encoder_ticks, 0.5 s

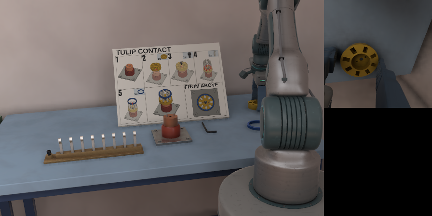R joints 18 39 89 5 35 79, 679 -199 24, 28 -4 -96, 94 -17 29, 90. Torso joints 69. Camera -712 408 491, 94 -14 -32, -16 -99 -4
2253,2493,3062,2100,2448,2945,90,69

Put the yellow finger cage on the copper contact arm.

2253,2493,3061,2101,2448,2945,70,69
